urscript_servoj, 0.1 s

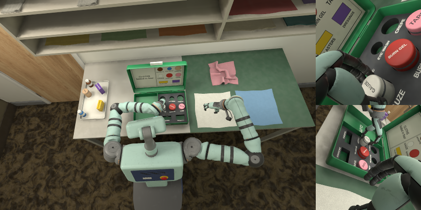R joints 117 134 -84 122 164 -89 -23, 367 -380 181, 0 0 -100, 46 89 0, 48, tips 13 9 104, 18 69 106, 3 70 105. L joints 93 26 -59 116 88 -125 120, 471 -73 58, 0 0 -100, -94 35 0, 35, tips 14 -14 105, 18 -62 106, 3 -61 106. Torso joints 102. Base. Camera -11 -97 1209, 40 5 -92, -4 -100 -7
servoj([2.0372, 2.3358, -1.4658, 2.1340, 2.8616, -1.5515, -0.4098]) # right
rq_move(103) # right
set_thumb([0.013, 0.009, 0.104]) # right
set_index([0.018, 0.069, 0.106]) # right
set_middle([0.003, 0.070, 0.105]) # right
servoj([1.6151, 0.4528, -1.0269, 2.0283, 1.5391, -2.1844, 2.0940]) # left
rq_move(144) # left
set_thumb([0.014, -0.014, 0.105]) # left
set_index([0.018, -0.062, 0.106]) # left
set_middle([0.003, -0.061, 0.106]) # left
set_torso([0.102])
set_base([0.000, 0.000, 0.0000])

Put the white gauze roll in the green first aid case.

rq_move(102) # right
rq_move(107) # left
set_thumb([0.013, -0.006, 0.105]) # left
set_index([0.018, -0.070, 0.106]) # left
set_middle([0.003, -0.071, 0.106]) # left
